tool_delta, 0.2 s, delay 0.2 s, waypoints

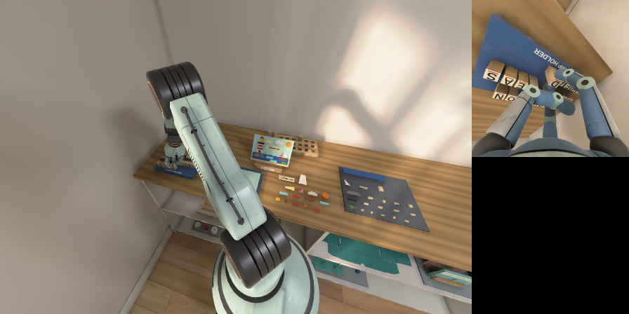R -312 662 595, -25 97 4, -96 -26 15, 26, tips 0 28 102, 17 8 150, -14 7 150. Base. Head -73 46. Camera 728, 0 72 70, 100 0 0

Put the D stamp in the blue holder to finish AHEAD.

R500497512500500500486t500500499i496499499m504499499 B501500500 E505497
